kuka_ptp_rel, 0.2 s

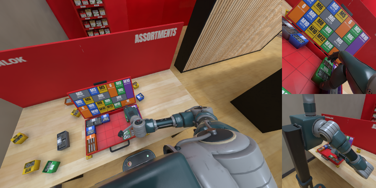R joints 25 41 -81 121 -24 -72 81, 404 -35 56, 30 1 -95, 94 15 30, 78, tips 15 -2 124, 24 91 126, 6 91 125, -10 40 64, -22 39 57. Torso joints 851. Base. Head -20 55. Camera 120 -28 712, 54 -19 -82, -34 -94 0

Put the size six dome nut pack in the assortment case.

PTP_REL {A1 1.33, A2 2.28, A3 0.69, A4 2.81, A5 3.06, A6 0.96, A7 -2.05}
GRIP(75.9)
SET_thumb({thumb_x -0.1, thumb_y 2.0, thumb_z -0.1})
SET_ring({ring_x 0.0, ring_y 0.1, ring_z 1.3})
SET_little({little_x 0.3, little_y -0.5, little_z 1.2})
